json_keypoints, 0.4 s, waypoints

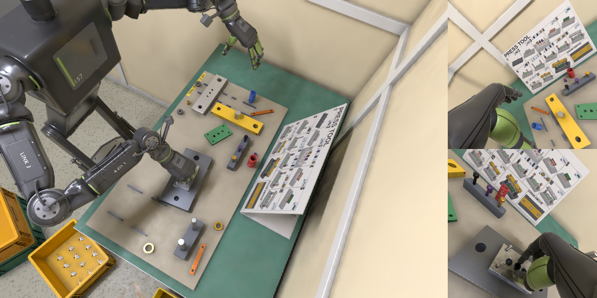R 484 -82 67, 0 0 -100, 99 11 0, 5, tips 15 33 125, 15 61 126, 7 45 64, -10 42 58, -22 42 52. L 487 291 292, 0 0 -100, -100 0 0, 96, tips 15 12 123, 21 -106 124, 4 -106 125, -13 -107 122, -28 -104 102. Base. Camera 719 -380 972, -16 44 -88, 89 46 7
{"right": {"points": [484.5, -81.1, 187.3, 472.0, -82.9, 67.3, 496.6, -80.2, 67.3], "thumb": [15.1, 33.0, 124.8], "index": [15.4, 60.8, 125.9], "middle": [6.7, 44.7, 63.8], "ring": [-9.8, 42.1, 57.8], "little": [-22.1, 41.6, 52.0]}, "left": {"points": [487.6, 291.4, 412.2, 429.5, 291.1, 292.2, 545.5, 291.3, 292.1], "thumb": [15.0, 12.0, 123.1], "index": [21.1, -105.6, 124.2], "middle": [4.0, -106.2, 125.3], "ring": [-12.6, -106.9, 121.5], "little": [-28.2, -104.4, 102.2]}, "base": [0.0, 0.0, 0.000]}

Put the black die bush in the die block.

{"right": {"points": [484.5, -81.1, 187.3, 466.2, -83.5, 67.3, 502.4, -79.5, 67.2], "thumb": [15.1, 25.4, 124.8], "index": [14.6, 71.0, 124.8], "middle": [6.8, 43.4, 70.2], "ring": [-9.8, 40.9, 63.7], "little": [-21.2, 40.6, 55.2]}, "left": {"points": [487.2, 291.5, 412.3, 429.3, 291.2, 292.2, 545.3, 291.4, 292.3]}, "base": [-0.2, 0.1, 0.000]}
